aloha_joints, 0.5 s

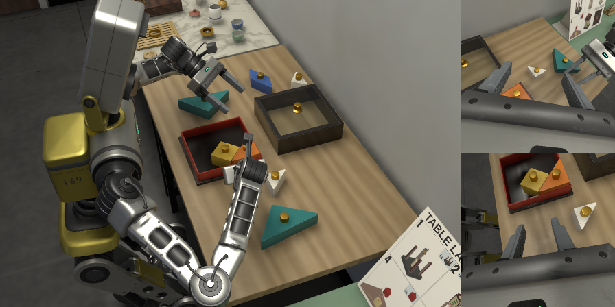R joints 60 55 -54 123 -76 68 -32, 363 -79 158, -2 71 -70, 100 3 0, 45. L joints 68 39 -35 141 -115 94 43, 384 74 292, 65 -50 -57, -63 -77 -3, 87. Torso joints 347. Base. Camera 170 -1044 1192, 13 70 -70, 98 -22 -4
[1.193, 0.678, -0.615, 2.468, -2.006, 1.640, 0.753, 0.79, 1.046, 0.965, -0.939, 2.142, -1.322, 1.192, -0.553, 0.41, 0.347, 0.000, 0.000, 0.000]

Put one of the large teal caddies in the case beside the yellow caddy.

[1.287, 0.320, -1.091, 2.205, -2.425, 1.710, 1.047, 0.68, 0.866, 1.426, -0.797, 2.149, -1.071, 1.099, -0.805, 0.43, 0.346, 0.000, 0.000, 0.000]
